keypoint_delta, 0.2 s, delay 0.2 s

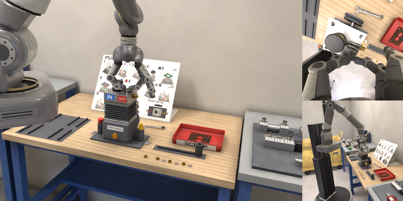R -76 346 1115, 0 100 0, 100 0 3, 7, tips 0 -18 158, 30 98 175, 0 13 160, -30 94 176. Base. Camera 1354, 1 33 95, 100 -4 0

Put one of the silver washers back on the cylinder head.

R500510500508500500493500499t500504498i500500500m500495497r500500500 B500500500
